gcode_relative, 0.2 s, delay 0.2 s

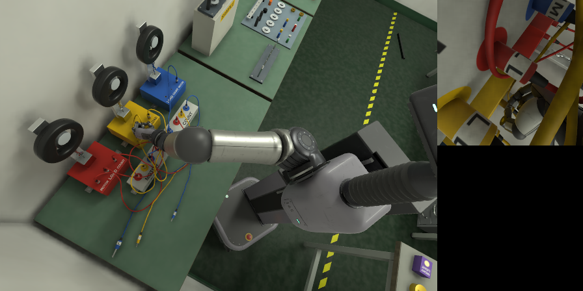R 394 -559 85, -20 -90 -38, 98 -20 -2, 0, tips 13 30 89, 15 48 92, 5 38 53, -9 36 47. Base. Camera 427 -128 891, -31 -24 -92, -86 48 17

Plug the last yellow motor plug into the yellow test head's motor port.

G91 G1 X1.5 Y-0.1 Z5.7 A0.0 B0.0 C0.0 S0.0
